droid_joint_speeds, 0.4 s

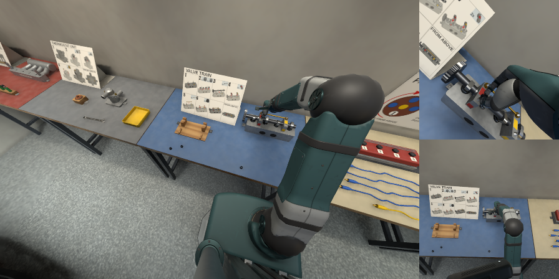R joints -2 30 107 5 0, 644 34 158, 1 0 -100, 100 3 1, 1, tips 16 35 124, 16 58 125, 6 44 63. Torso joints 702. Base. Camera 7 191 780, 52 14 -84, 26 -97 0

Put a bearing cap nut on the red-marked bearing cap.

[0.00, 0.04, -0.03, 0.02, -0.02, 1.00, 0.000, 0.000, 0.000, 0.000, 0.000, 0.000, 0.000, 0.000, 0.000, 0.000, 0.000, 0.000, 0.000]
